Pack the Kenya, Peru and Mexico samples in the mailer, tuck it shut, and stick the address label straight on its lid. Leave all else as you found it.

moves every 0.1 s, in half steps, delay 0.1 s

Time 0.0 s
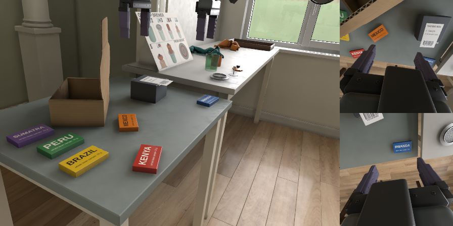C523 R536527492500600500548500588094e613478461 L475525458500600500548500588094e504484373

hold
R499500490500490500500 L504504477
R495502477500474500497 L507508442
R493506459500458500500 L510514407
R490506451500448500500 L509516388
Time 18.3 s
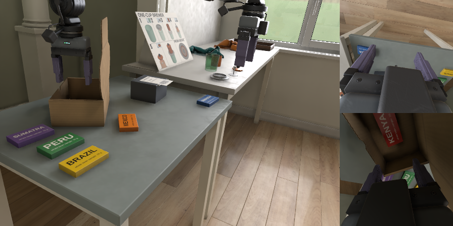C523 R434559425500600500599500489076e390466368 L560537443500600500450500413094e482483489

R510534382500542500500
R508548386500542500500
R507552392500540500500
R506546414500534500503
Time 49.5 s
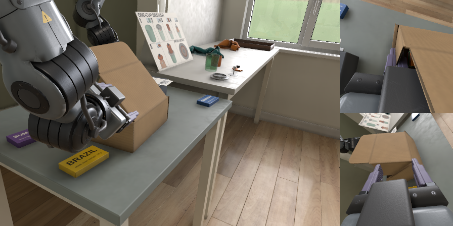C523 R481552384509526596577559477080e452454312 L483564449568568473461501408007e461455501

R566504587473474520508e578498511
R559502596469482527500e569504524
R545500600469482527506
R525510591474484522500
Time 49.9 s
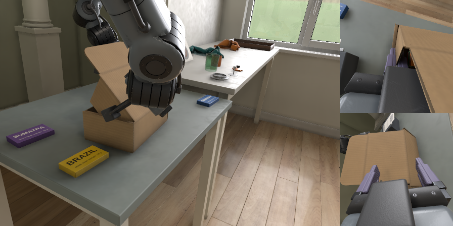C523 R493552404486545588570568477094e469456318 L484564449568568472461501408007e461455501

R504522575480488516500
R479532550488494509500
R468532530
R475522512
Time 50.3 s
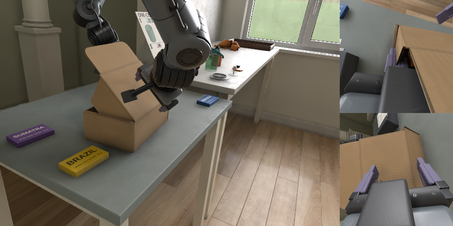C523 R490558417477552582566571474094e474460327 L484564449568568473461501408007e461455501

hold
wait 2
L501500498500500500519
hold
hold
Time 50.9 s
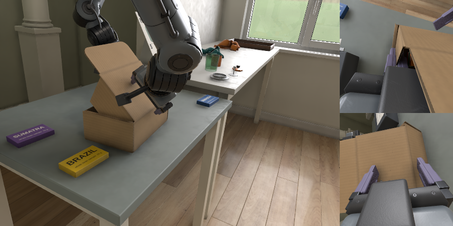C523 R489559417478552583566570474094e473461328 L484564449567569473461501408007e461455501

hold
hold
hold
L496496503
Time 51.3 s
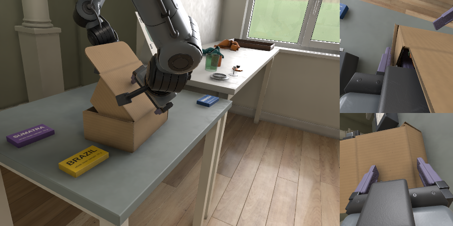C523 R489559417478552583566570474094e473461328 L484564449568568472461501408026e461455501

L475476512
L453456522
L446452532491502509500
L455460537479502518503
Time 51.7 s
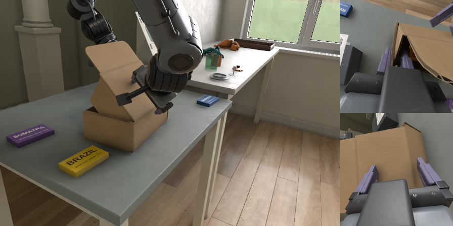C523 R489559417478552583566571474094e473461328 L475557453565570470461497408026e458449508

R501500503500500500500 L473478540467504527500
L485496535456506538505
L498498533454506543500
L499494527454506543500
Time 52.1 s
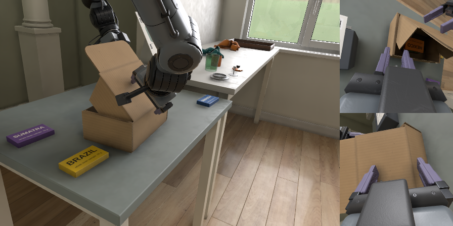C523 R489559417478552583566571474094e473461328 L471554461545572447464461416031e471442529

R500502500 L500490516459504546500
L502486505463504550504
L503482499466504554500
L502480496469502556500
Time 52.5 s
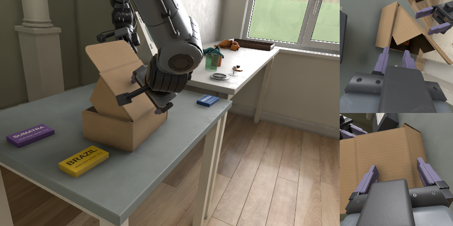C523 R489559417477551583566571474094e473461328 L471550463517565426483428433035e488438540

L502478492473502558500
L504476489473504558500
L506472489471504557500
L507468488471502557504
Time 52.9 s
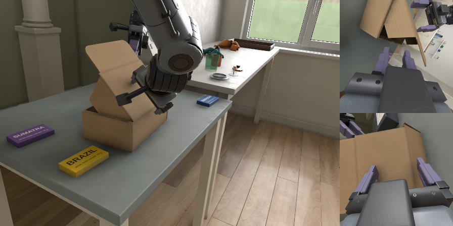C523 R489559417477552583566571474094e473461328 L472545461490549413518415450035e502438543

L509468487474502556500
L510468485474504556505
L508468486473504558500
L503472481473502554500
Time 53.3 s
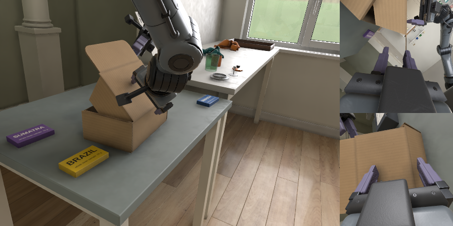C523 R489559417478552583566571474094e473461328 L474537458473522406554423466040e510443540

L497480464482500536496
L490488444490500518492
L483496440496502507500
L482502445499502502460
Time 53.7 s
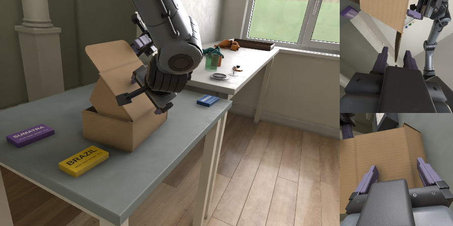C523 R489559417478552583566571474094e473461328 L472534448470508405567431473032e510449534

L489502466
L497502489
hold
hold
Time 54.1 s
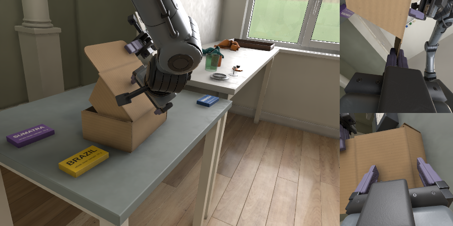C523 R489559417478552583566571474094e473461328 L470534443469508405567431473007e509451533

hold
L496508503493500484500
L493514505486500467500
L490518506483500456500
L491520504479500447500
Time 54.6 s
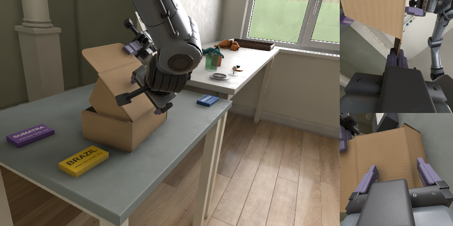C523 R489559417478552583566571474094e473461328 L468537444470505405551417479007e508453530

L494522503477498442500
L495522502477498442500
L496522500479500443500
L500522500478500445500
